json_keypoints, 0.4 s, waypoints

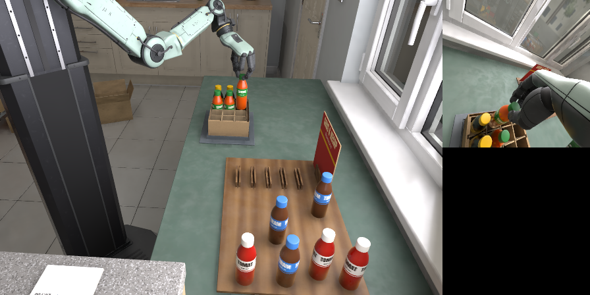R 135 642 1009, 5 1 -100, 99 10 5, 16, tips 19 37 148, 30 73 150, 8 72 149, -13 51 68. Base. Camera 944 -266 1467, -59 58 -55, 70 72 1
{"arm": {"points": [129.5, 640.6, 1129.2, 117.0, 639.9, 1008.5, 153.2, 643.3, 1010.2], "thumb": [19.4, 37.1, 148.1], "index": [30.5, 72.6, 149.9], "middle": [7.6, 72.4, 149.3], "ring": [-13.4, 51.3, 67.7]}, "base": [0.0, 0.0, 0.000]}

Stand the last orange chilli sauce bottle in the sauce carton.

{"arm": {"points": [129.1, 640.6, 1090.4, 123.7, 640.7, 970.0, 145.6, 642.8, 971.0], "thumb": [23.4, 64.9, 138.1], "index": [27.7, 56.4, 143.8], "middle": [7.3, 61.2, 144.2], "ring": [-13.3, 50.9, 67.8]}, "base": [0.6, 0.0, 0.000]}
